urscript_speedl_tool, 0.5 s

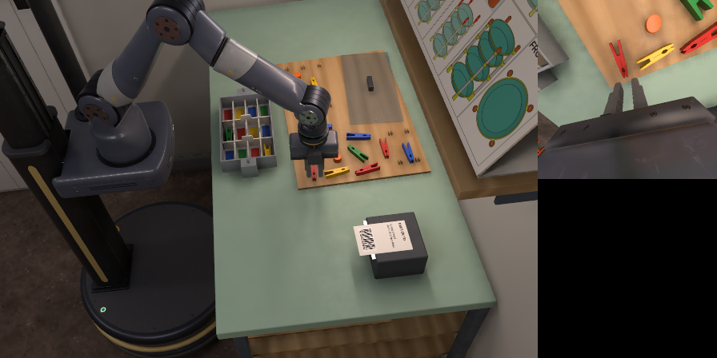R 30 1028 853, 1 100 0, 100 -1 -1, 18. Base. Camera 1922, -6 77 63, 100 8 0

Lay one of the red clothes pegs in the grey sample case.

speedl(in_tool([0.001, -0.002, 0.039, 0.00, 0.00, 0.00]), a=5)
rq_move(214)
set_base([0.000, 0.000, 0.000])
